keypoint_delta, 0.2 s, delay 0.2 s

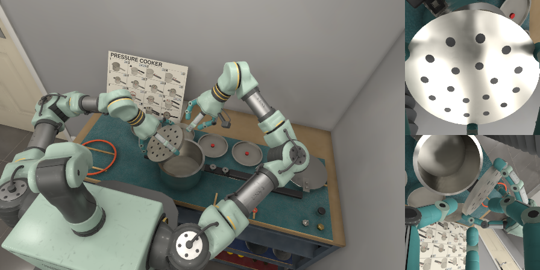R 12 640 590, -50 87 -4, -86 -50 -7, 46, tips 0 -31 146, 27 16 147, -26 15 146. L -91 741 581, 54 84 4, 24 -21 95, 142, tips 0 85 144, 75 -43 143, -75 -44 143. Base. Camera 976, 5 76 64, 100 -7 0

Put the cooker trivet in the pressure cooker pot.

R499500500505502500497498500t500500500i500500500m500500500 L506527501553422495564471517t500456505i436535500m564534501 B500500500
